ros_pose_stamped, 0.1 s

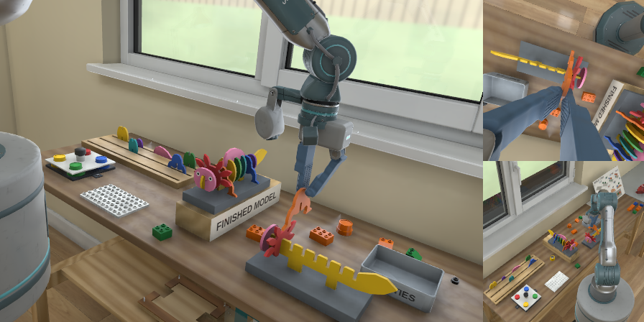R 504 -416 182, 1 1 -100, -13 99 1, 5. Base. Camera -80 -763 481, 70 62 -35, 69 -72 10
pose: {position: {x: 0.5042, y: -0.4158, z: 0.1822}, orientation: {x: -0.067, y: 0.998, z: 0.003, w: 0.005}}
gripper: {position: 0.0046}
base: {forward: 0.0000, left: 0.0000, turn_left: 0.000}

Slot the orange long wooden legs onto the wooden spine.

pose: {position: {x: 0.5051, y: -0.4154, z: 0.1727}, orientation: {x: -0.066, y: 0.998, z: -0.001, w: 0.006}}
gripper: {position: 0.0000}
base: {forward: 0.0002, left: 0.0000, turn_left: 0.000}
